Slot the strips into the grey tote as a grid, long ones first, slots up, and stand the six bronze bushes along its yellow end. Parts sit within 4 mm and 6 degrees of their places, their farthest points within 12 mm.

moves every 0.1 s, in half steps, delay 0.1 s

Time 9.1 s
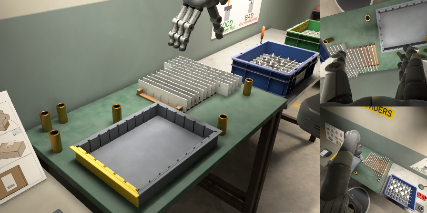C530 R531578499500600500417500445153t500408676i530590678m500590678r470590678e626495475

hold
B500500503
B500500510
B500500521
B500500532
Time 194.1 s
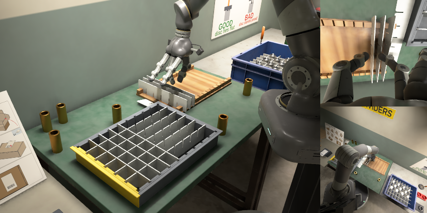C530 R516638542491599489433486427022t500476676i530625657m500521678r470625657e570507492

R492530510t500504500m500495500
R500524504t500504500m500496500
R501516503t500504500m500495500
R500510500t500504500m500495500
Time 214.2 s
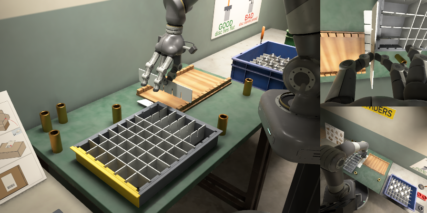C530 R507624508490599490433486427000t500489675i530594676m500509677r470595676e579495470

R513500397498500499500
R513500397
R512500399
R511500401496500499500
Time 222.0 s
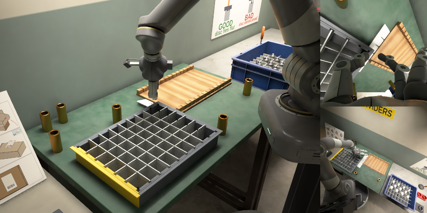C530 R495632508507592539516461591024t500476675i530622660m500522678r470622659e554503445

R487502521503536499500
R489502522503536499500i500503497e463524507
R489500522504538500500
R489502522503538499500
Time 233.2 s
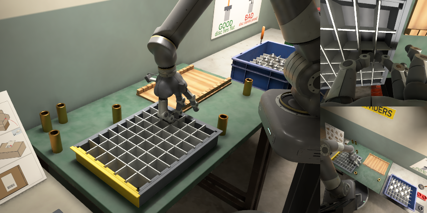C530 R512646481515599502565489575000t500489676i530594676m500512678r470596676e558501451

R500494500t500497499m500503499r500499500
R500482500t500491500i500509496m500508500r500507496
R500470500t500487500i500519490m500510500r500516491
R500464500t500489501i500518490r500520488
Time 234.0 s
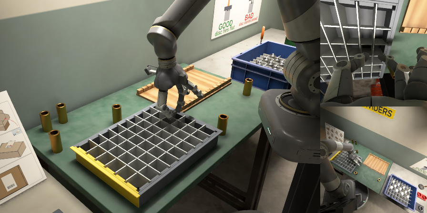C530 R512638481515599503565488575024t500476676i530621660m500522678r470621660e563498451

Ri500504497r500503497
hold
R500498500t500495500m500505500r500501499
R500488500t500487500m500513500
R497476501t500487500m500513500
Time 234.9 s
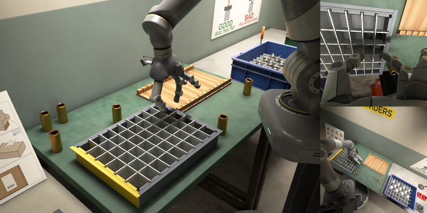C530 R504629483514599503565489575051t500462676i530625657m500536678r470624657e564498451

R404498524503500503500
R402500525502500505500
R403500528501500507500
R405500529503500508500
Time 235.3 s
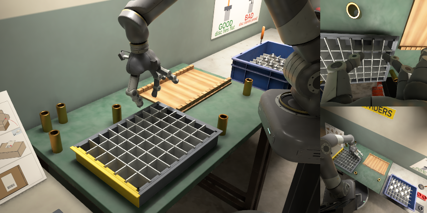C530 R483628489511599505566489574052t500462676i530625657m500536678r470624657e550505452

R408502526504500506500
R413504523502502505500
R427508520502500505500
R446512517502500505500e468532515
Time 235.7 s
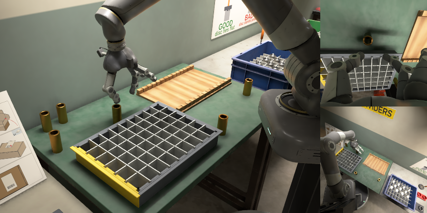C530 R464629494508599507566489574052t500462676i530625657m500536678r470624657e538515454

R468514509
R485514505
R493508501
hold
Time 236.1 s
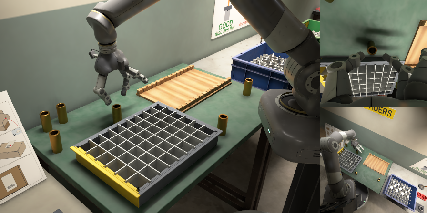C530 R459632495507599507567490574052t500462676i530625657m500536678r470624657e535519456

hold
hold
R500516500t500505500m500496501
R500534500
R502544501t500505500m500495500
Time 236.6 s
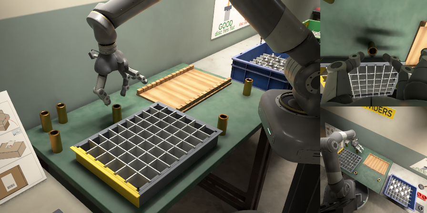C530 R459634495507600507567490574049t500463676i530625657m500535678r470624657e534520456

R500540500t500505500m500494500
R501530498t500505500m500494500
R501520498t500505500m500495500
R500510500t500505500m500494500
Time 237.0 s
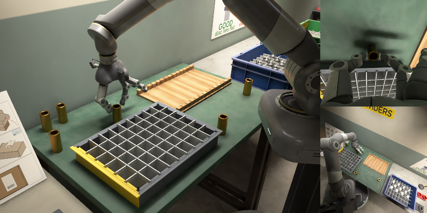C530 R459642495507599507567490574036t500469676i530625657m500528678r470624657e532523456

Rt500505500m500494500
Rt500501500m500499500
Rt500509497i500497503m500487495r500497503
Rt500517494i500493506m500473489r500495505
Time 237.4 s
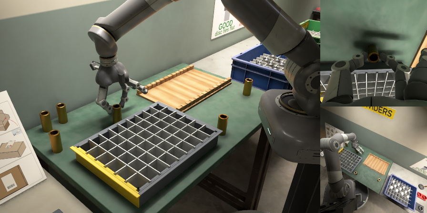C530 R459643495507600507567490574031t500472676i530624657m500525678r470624657e531523456

Rt500524490i500493506m500464483r500493506
R500498500i500492506r500492506
R500496500t500524491i500492506m500465484r500492506
R500484500i500492506r500492506
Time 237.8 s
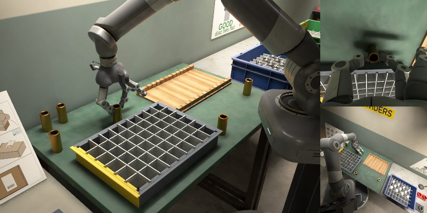C530 R459643495507600507567490574028t500473675i530615665m500524678r470615664e531523456

R500468500i500492505r500492505
R500444500i500492505r500492505
R501424498i500492505r500492505
R497416486i500492505r500492505
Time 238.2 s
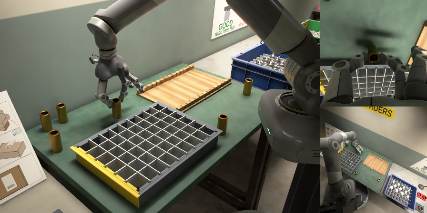C530 R459632495507600507567490574028t500473675i530605671m500524678r470606671e535518455

R491422468i500493504r500492505
R483442439
R478464416
R473484401
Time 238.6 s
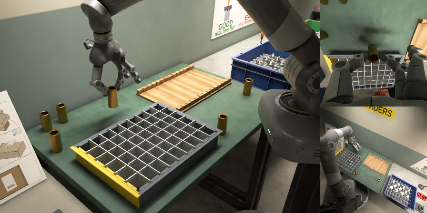C530 R456619483506600507567490574028t500473675i530599675m500524678r470598675e539515449

R471494396i500498500r500501499
R472500396
R472498396i500498501r500500499
R474498399i500498501r500498501
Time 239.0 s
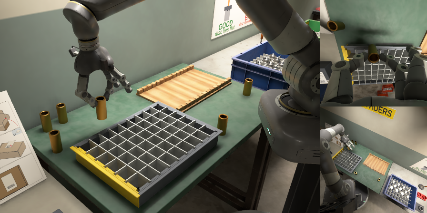C530 R449619460507599507567490574028t500473675i530597675m500524678r470599675e537517440

R476500404e488516470
R478502420r500497501
R483506439
R489510463
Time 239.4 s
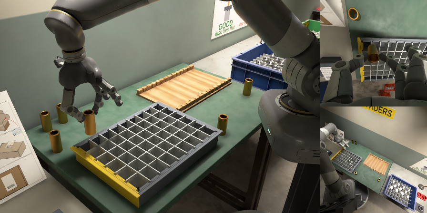C530 R444620442507599508567490574028t500473675i530595676m500524678r470595676e534521434

R497512481
R500506496
hold
hold
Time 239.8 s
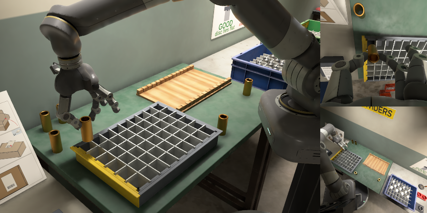C530 R444622440507599507567490574028t500473675i530595676m500524678r470595676e533522433

R499508502499500502500
R499518502
R502530501499500502500
R502536501
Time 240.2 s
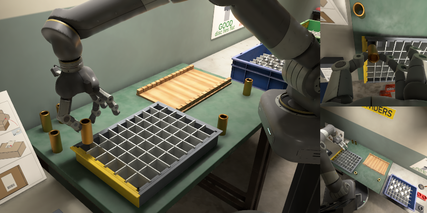C530 R444626440506600507567491574028t500473675i530595676m500524678r470595676e533523433

R502540501
R500542500
R500542500
R500538500
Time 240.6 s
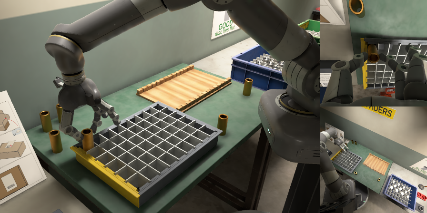C530 R444636440506600507567491574028t500473675i530595676m500524678r470595676e530526432

R500530500
R500520500
R502514501
R502512501
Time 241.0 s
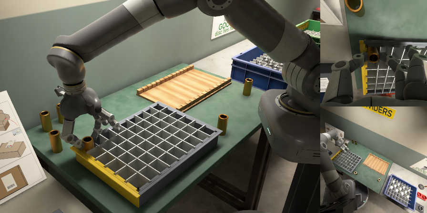C530 R444641440506600507567491574028t500473675i530595676m500524678r470595676e528528432

R500506500502500501500
hold
hold
hold
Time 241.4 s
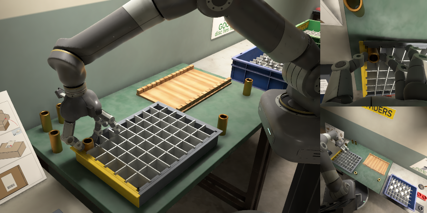C530 R444642440505600508567491574028t500473675i530595676m500525678r470595676e528529431

Rt500512496m500481493
Rt500501500m500499500
R502498501t500498500m500501500
R502496501t500497500m500502500
R500488500t500496500m500503500
R500474500t500492500i500508496m500508500r500509496
R495454502501496503500t500491500i500517491m500509500r500517491
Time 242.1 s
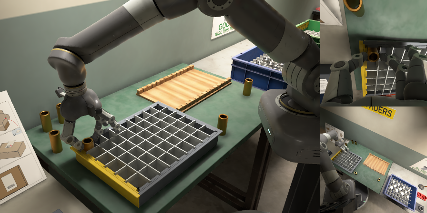C530 R444640440505600508567491574036t500469676i530595676m500528678r470595676e529527432

R490440504503490503500i500517490r500517490
R479448509506482507500i500516489r500516489
R470472512509474510500i500514489r500514489
R464488514510470513500i500511491r500511492
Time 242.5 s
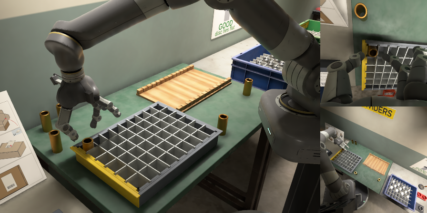C530 R440629442500599511559491580051t500462676i530615665m500536678r470615665e532524432

R464496516509468514500i500507494r500507495
R464498516507468516500i500504497r500503497
R464500516507470516500
R464502516506470517500r500501499
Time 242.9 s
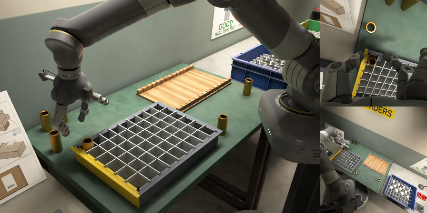C530 R432628445486598516539491592052t500461676i530624657m500536678r470623659e533523433

R464502516506468517500r500503497
R465498518504468517500r500503497
R465498518503470519500r500504496
R465500518501470518500r500503497
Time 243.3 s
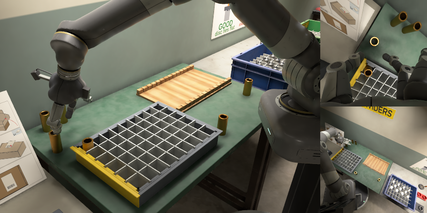C530 R423628449471595515517490598052t500461676i530625657m500536678r470620661e533521437

R468504515500472515500r500503497
R473510515501478513500
R480512512500482511500r500503497
R489514506499488508500r500503497
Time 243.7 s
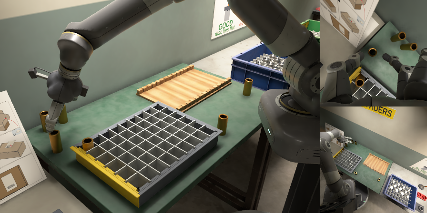C530 R416630452459591509499490599052t500461676i530625657m500536678r470619662e532521444

R494514504r500503497
R497510501499498502500r500503497
Rr500504497
hold
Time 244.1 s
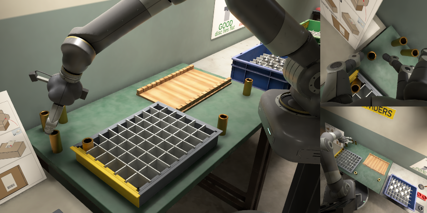C530 R415632452456590507495490599052t500461676i530625657m500536678r470616664e532522445

hold
R503516499t500504500m500496500r500506494
R503534499t500505500m500495500r500505495e490512504
R503544499m500495500e485516505
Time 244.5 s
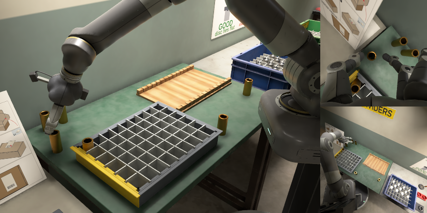C530 R415635452456590507495490599049t500462676i530625657m500535678r470620661e531523446

R502542501t500505500m500495500
R503532499t500505500m500495500
R500520500t500505500m500495500
Rt500505500m500495500
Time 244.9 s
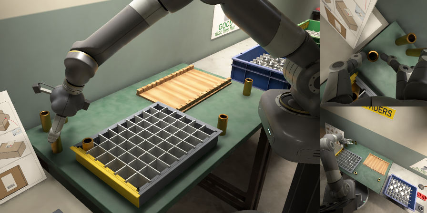C530 R415642452456589507495490599037t500468676i530625657m500528678r470620661e528526446

Rt500505500m500495500
Rt500499500m500495500
R502500501t500504499m500494498r500505496
Rt500513496i500495505m500481493r500502498
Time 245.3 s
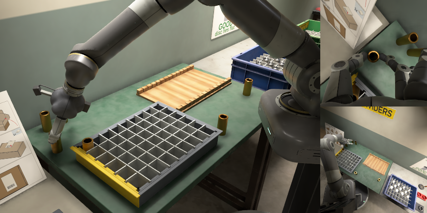C530 R416643452456589507495490599031t500470676i530625657m500524678r470620661e528526446

Rt500522492i500493506m500469486r500498502
Rt500524491i500493506m500466484r500493505
R500498500t500524491i500492506m500466484r500492506
R500488500i500492506r500493505
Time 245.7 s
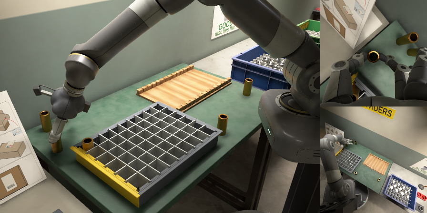C530 R416643452456590507495490599028t500472675i530617663m500523677r470614666e528526446

R500472500i500492506r500492505
R500448500i500492505r500492505
R503426499i500492505r500493504
R506414496500504500500i500494504r500493504
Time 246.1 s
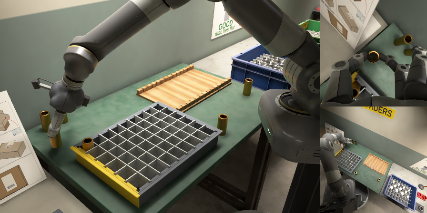C530 R416633452456589506495490599028t500473675i530607670m500523677r470605671e532522446

R516418491500510500500i500493504
R533438481500520500500i500495503r500495502
R548460472501528498500i500498501r500496502
R556480467501534498500i500498501r500496501
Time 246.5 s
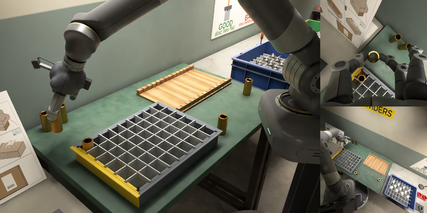C530 R422620448457589512509491599027t500473675i530601674m500523677r470599675e541514438

R558492467500536500500r500496502
R558498467502536501500
R558498467503536499500
R559500465501536498500e531492454
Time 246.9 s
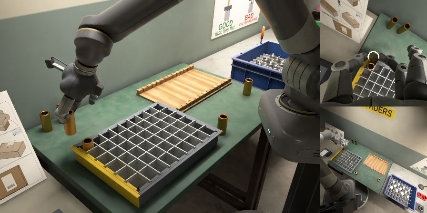C530 R435619441462589523535491593027t500473675i530600675m500523677r470595676e549510425

R558500467500536500500
R557500471500536500500
R553500470501532498500
R543504474503526499500
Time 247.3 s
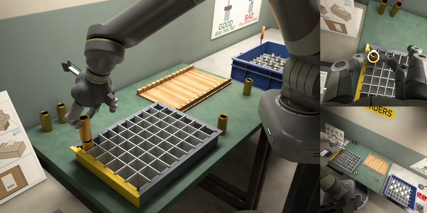C530 R448619435469589532558491581027t500473675i530600675m500523677r470595677e555509417

R533508481503522499500
R522512489501514498500
R511512494500506500500
R504508500
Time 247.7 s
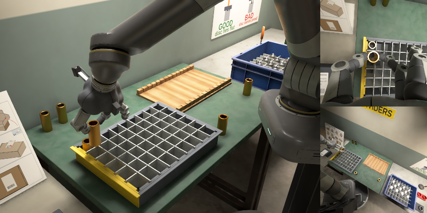C530 R453621432473589536567490574027t500473675i530600675m500523677r470595677e557510412

hold
hold
R502508501499500497500
R502520501
